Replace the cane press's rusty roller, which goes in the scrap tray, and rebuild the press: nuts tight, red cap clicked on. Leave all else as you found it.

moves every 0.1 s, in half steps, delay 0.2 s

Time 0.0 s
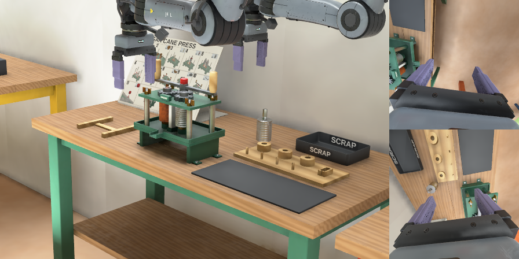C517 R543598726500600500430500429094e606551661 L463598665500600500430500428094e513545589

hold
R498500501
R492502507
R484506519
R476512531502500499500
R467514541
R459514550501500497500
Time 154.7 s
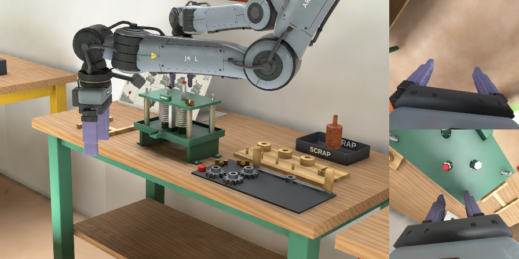C517 R491621761500600500401500484045e550552694 L451611576500600500492500400094e538558549

R480500564
R503496563
R526496539
R539504506
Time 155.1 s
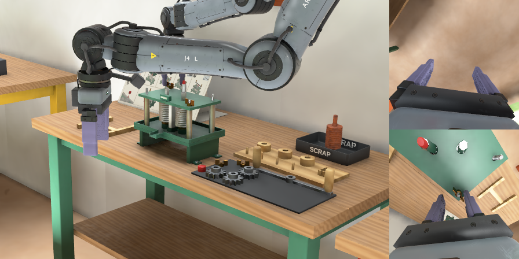C517 R485621770500600500401500484046e542543703 L451611575500600500492500400094e538558549

R542504486
R535504458
R520504434
R495504438
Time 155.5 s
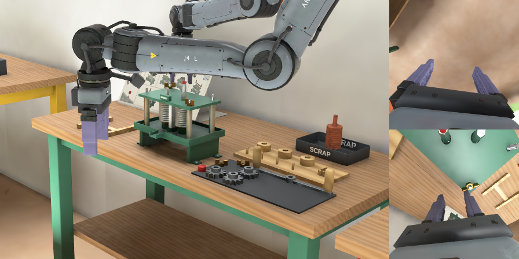C517 R493621771499600500401499484046e546545703 L451611576500600500492500400094e538558549

R474504456
R461498489
R459500510
R466500539
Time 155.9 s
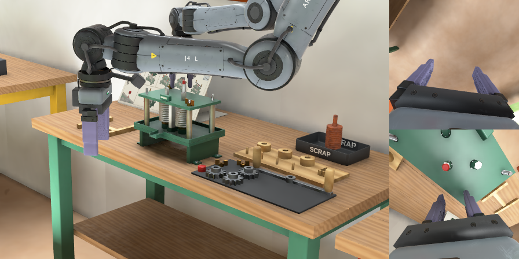C517 R491622761500600500401500484045e550552694 L451611576500600500492500400094e538558549

R481500561
R505496562
R527496541
R540502508
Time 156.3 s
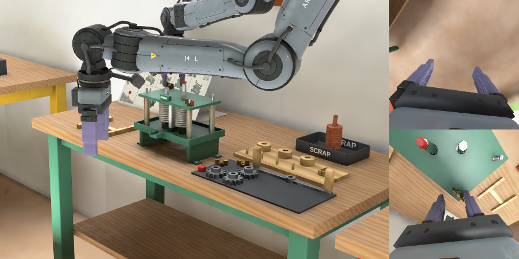C517 R485622770500600500401500484046e542543702 L451611575500600500492500400094e538558549

R542504486
R533504457
R520504434
R496504435
